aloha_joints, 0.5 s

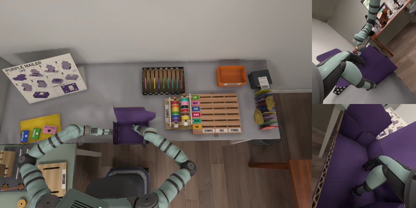R joints 43 56 -48 106 81 -60 12, 480 -156 814, 0 1 -100, 58 82 1, 64, tips 13 -1 105, 18 77 105, 4 73 105. L joints 61 55 -62 103 130 -41 -46, 456 40 907, 2 -43 -90, -4 90 -43, 57, tips 12 -4 105, 18 -74 105, 3 -74 106. Torso joints 230. Base. Camera 276 -281 2206, 27 0 -96, -2 -100 -1
[1.058, 0.966, -1.075, 1.800, 2.274, -0.720, -0.797, 0.71, 0.012, -0.004, 0.105, 0.018, -0.074, 0.105, 0.003, -0.074, 0.106, 0.758, 0.969, -0.830, 1.857, 1.416, -1.039, 0.206, 0.79, 0.013, -0.001, 0.105, 0.018, 0.077, 0.105, 0.004, 0.073, 0.105, 0.230, 0.000, 0.000, 0.000]

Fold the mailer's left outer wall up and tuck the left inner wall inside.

[1.241, 0.826, -1.262, 1.747, 2.071, -0.610, -0.581, 0.72, 0.012, -0.004, 0.105, 0.017, -0.074, 0.105, 0.004, -0.075, 0.106, 0.751, 0.962, -0.834, 1.843, 1.415, -1.030, 0.188, 0.78, 0.013, 0.002, 0.105, 0.018, 0.077, 0.105, 0.004, 0.078, 0.106, 0.230, 0.000, 0.000, 0.000]
